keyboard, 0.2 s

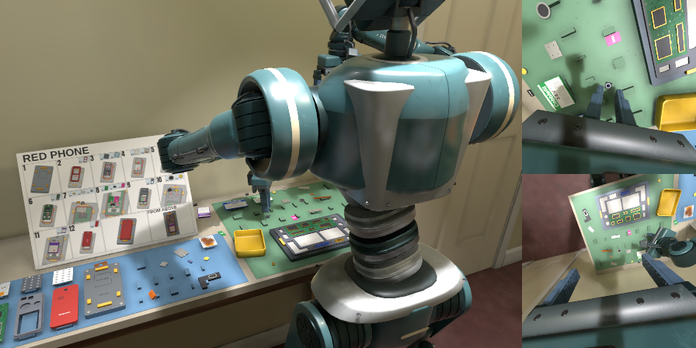R 207 291 1067, 0 100 0, -93 0 -37, 110. L 15 616 1050, 10 100 -2, -20 0 -98, 21. Base. Camera 656, 0 44 90, 100 0 0

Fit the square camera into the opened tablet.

L> d1 f1 i1 j4
